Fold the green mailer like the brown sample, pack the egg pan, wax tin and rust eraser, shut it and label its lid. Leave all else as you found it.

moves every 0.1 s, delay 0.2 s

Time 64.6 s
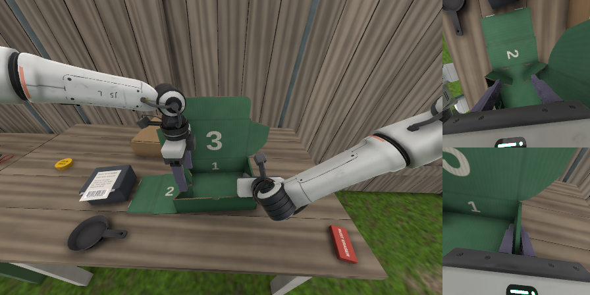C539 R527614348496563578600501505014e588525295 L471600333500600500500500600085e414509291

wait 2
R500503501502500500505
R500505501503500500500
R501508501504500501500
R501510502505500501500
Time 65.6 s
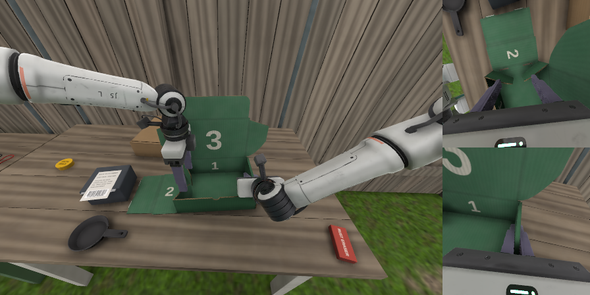C539 R527614349495561579600500506010e588526296 L471600333500600501500499600085e414509292

hold
R501511501503500500490 L494488500
R500508501502500500500 L488474500499503500460
R499506501500500500500 L484474503500513500460
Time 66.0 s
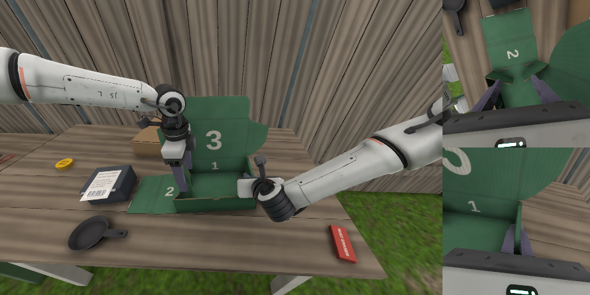C539 R527614349495561579600500506010e588526296 L470598333500600500500500600085e413508291

R499503501499500500500 L481484505499524500460
R503503500 L481493506499532501460e488503496
R508503499499501500500e508503498 L482500506499537501460e491505498
R512503498499502500500e511507497 L483502506499539501460
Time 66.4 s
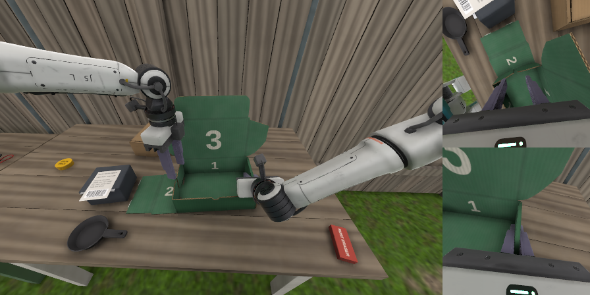C539 R527614348495561579600500506009e589526295 L462590334500600500531500595044e406507287

R512503498499502500500e513508496 L483503506499539501474
R512503497499502500500e510505496 L482503507500539501500
R513503497499502500500e508502496 L481505506500539501500
R513503497499502500500e508501496 L479506507499539501500
